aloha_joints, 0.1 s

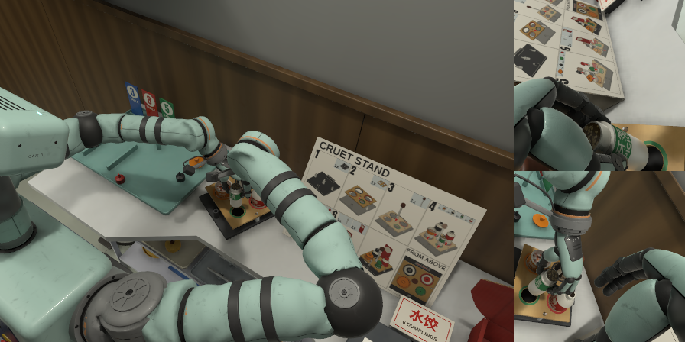R joints 94 85 -68 128 106 -69 56, 440 -173 1094, 1 0 -100, 82 57 1, 62, tips 12 2 105, 18 77 105, 4 77 105. L joints 77 25 -61 84 92 -70 20, 502 -88 934, -2 -1 -100, -35 94 0, 28, tips 13 -18 104, 17 -58 105, 3 -59 105. Torso joints 246. Base. Camera -38 -514 1765, 56 37 -74, 55 -83 0
[1.340, 0.442, -1.064, 1.470, 1.612, -1.214, 0.341, 0.34, 0.013, -0.018, 0.104, 0.017, -0.058, 0.105, 0.003, -0.059, 0.105, 1.639, 1.481, -1.185, 2.242, 1.858, -1.208, 0.972, 0.77, 0.012, 0.002, 0.105, 0.018, 0.077, 0.105, 0.004, 0.077, 0.105, 0.246, 0.000, 0.000, 0.000]

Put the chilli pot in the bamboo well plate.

[1.301, 0.418, -1.074, 1.437, 1.572, -1.174, 0.290, 0.16, 0.013, -0.030, 0.101, 0.017, -0.051, 0.103, 0.004, -0.055, 0.104, 1.637, 1.493, -1.182, 2.240, 1.880, -1.210, 0.947, 0.77, 0.012, 0.002, 0.105, 0.018, 0.077, 0.105, 0.004, 0.077, 0.106, 0.246, 0.000, 0.000, 0.000]
